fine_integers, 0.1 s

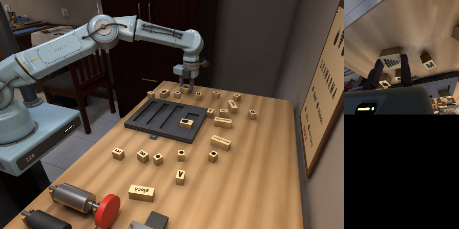R 587 460 29, 0 0 -100, 97 -24 0, 39. Base. Camera 843 -388 449, -32 78 -54, 93 37 -1
58651,46048,2869,-24716,-19377,-99,3899,0,0,0

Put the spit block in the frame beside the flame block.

58651,46047,3769,-24717,-19379,-101,3104,-7,1,0
